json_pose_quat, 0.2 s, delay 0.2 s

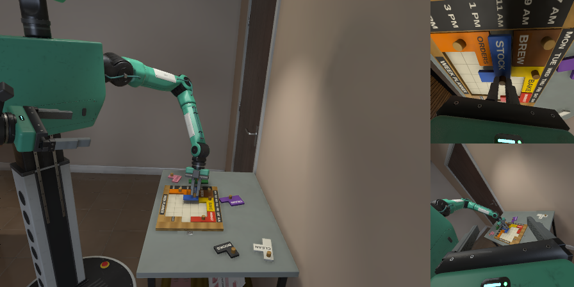R 411 -87 519, 11 98 -18, 94 -16 -30, 110. L 337 470 53, 18 -33 -93, 88 48 0, 15. Base. Camera 1020 -366 727, -54 77 -36, 80 60 7
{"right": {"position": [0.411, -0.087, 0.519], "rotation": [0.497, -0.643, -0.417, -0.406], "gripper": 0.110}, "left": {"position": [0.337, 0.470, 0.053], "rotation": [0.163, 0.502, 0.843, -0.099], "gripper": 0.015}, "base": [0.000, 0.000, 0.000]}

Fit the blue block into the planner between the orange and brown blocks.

{"right": {"position": [0.410, -0.087, 0.519], "rotation": [0.497, -0.643, -0.417, -0.407]}, "left": {"position": [0.337, 0.469, 0.045], "rotation": [0.162, 0.509, 0.840, -0.099], "gripper": 0.000}}
